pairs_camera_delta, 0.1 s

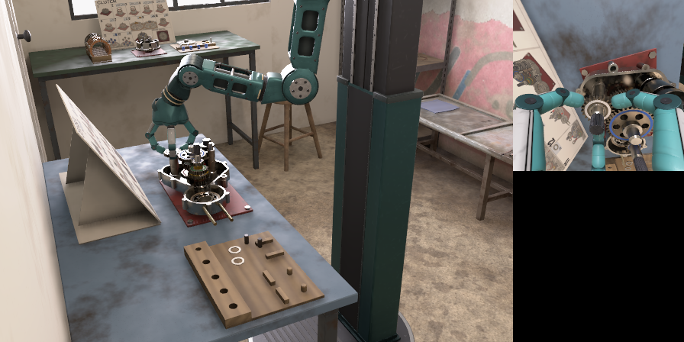R -222 -42 1400, 0 91 40, 93 14 -34, 44, tips 0 -32 137, 25 15 136, -26 15 137. Base. Camera 1451, -3 -90 -43

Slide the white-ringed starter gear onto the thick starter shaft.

position x=-1 y=-6 z=-3 rotation rx=+0.0 ry=+0.0 rz=+0.1 grip=+3 thumb thumb_x=+0 thumb_y=-2 thumb_z=+0 index index_x=+1 index_y=+1 index_z=+0 middle middle_x=-1 middle_y=+1 middle_z=+0
